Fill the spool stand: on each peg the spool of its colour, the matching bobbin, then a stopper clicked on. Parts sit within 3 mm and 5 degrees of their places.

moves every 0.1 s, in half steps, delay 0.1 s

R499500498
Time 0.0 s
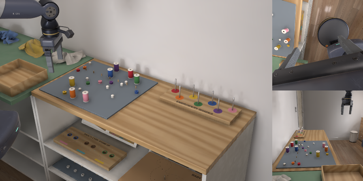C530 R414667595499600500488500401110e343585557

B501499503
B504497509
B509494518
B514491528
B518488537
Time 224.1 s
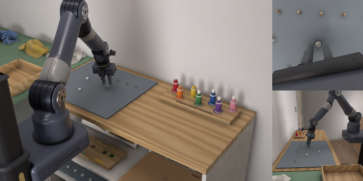C530 R455740685507597523596500470026e435619619

hold
R500506497
R499514496
R497518497
R499520498500498500500
R502514499
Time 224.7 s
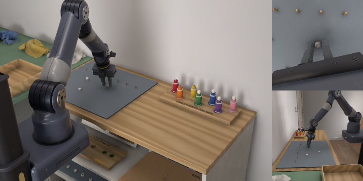C530 R455744685507597523596500470026e436621621

R502506499
hold
hold
R500498497500500500474
hold
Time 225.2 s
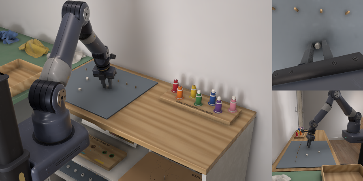C530 R455745685507597523596500471026e436622621

hold
hold
hold
R500494497
R503488497
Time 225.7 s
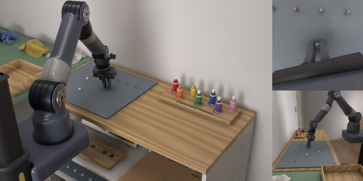C530 R455745685507597523596500471015e436622621

R513476494500504500500
R531464490500506500500
R558460482500510500500
R583462474500514500500
R597464469500518500500
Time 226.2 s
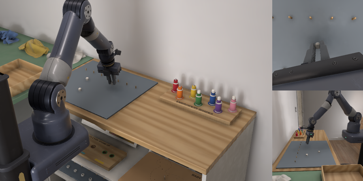C530 R467737682509597522593500464015e441618616

R602466468500518500500
R606468467500518500500
R608470466500520500500
R605474466500520500500
R606474467502518499500
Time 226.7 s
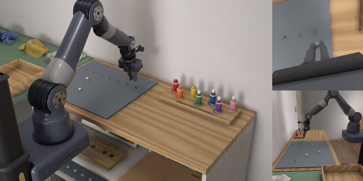C530 R495729674512597521585501448015e453617608

R606476467500518497500
R608476466499520498500
R606478467500520500500
R608478466500520500500
R606480467500520500500
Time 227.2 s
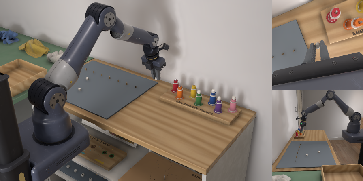C530 R525723666515597518575500434015e466622603

R606482467500518497500
R608486466500520497500
R606488467500520500500
R596492471500518500500
R589496471502516499500
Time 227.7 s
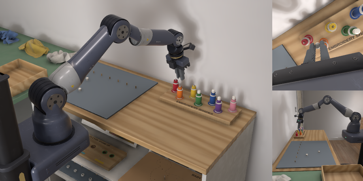C530 R553719658518597515562500421015e479635600

R566502478502512499500
R544506484499508498500
R522506492499504498500
R509506498
hold
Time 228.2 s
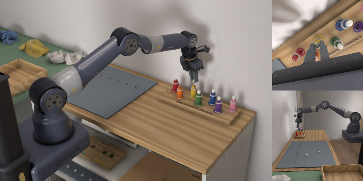C530 R564721654520597513557500418015e485645599

hold
R499498498
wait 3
R496498498
hold
R497498500
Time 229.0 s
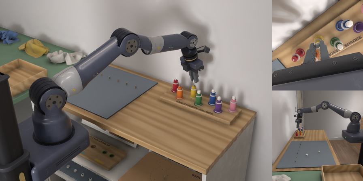C530 R564721654520597513557500418015e485645599

hold
hold
hold
R499508498
R499516498
R499518498
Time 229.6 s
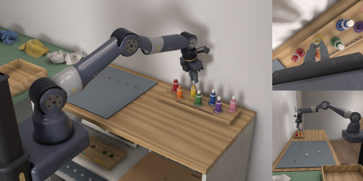C530 R564723655520597513557500418015e485645599

R499512498
R497512497
R499512498
R499518498
R499524498
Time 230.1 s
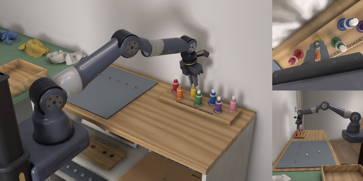C530 R564726655520597513557500418015e485647600

R499534498
R499540498
R499540498
hold
R497522497
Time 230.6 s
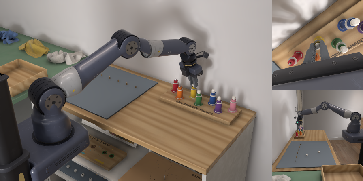C530 R564728655521597514557500418015e486648600

R497510497
R497502497
R497494497
hold
hold
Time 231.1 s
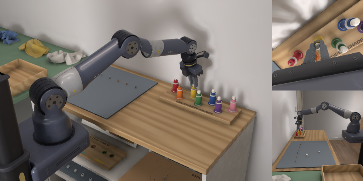C530 R564728655520597514557500418015e486648600

R499498498
hold
hold
hold
R499498498500500500511
hold
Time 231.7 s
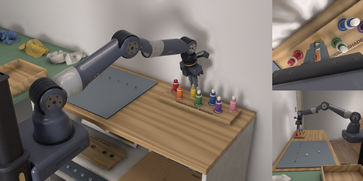C530 R564728655520597513556500417020e486648600

hold
hold
R497496497
R497488497
R497480500
R493472501
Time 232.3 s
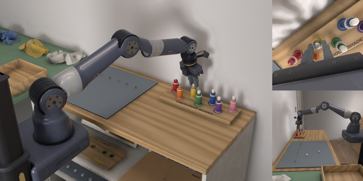C530 R564727654520597513557500418026e485647600

R480468504500496500500
R450474509500490500500
R420486514500486500500
R399494518500482503500
R391498520500480503500
